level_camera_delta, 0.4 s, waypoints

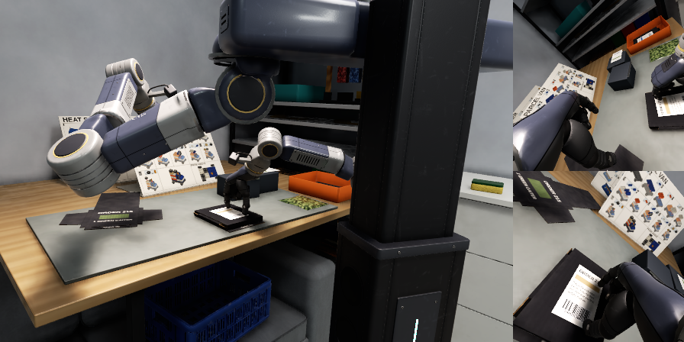R -48 321 1013, 0 100 0, -68 0 74, 41, tips 15 8 124, 15 85 126, 7 43 74, -10 40 66, -22 39 59. L -250 142 987, 5 99 17, -31 17 -94, 50, tips 15 -2 125, 15 -92 126, 6 -44 74, -10 -41 66, -22 -39 59. Base. Camera 363, 1 20 98, 100 -4 0

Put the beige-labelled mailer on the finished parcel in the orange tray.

R492454492500500500500t500500500i500500500m500500500r500500500l500500500 L500500500500500500499t500500500i500501500m500500500r500500500l500500500 B500500500
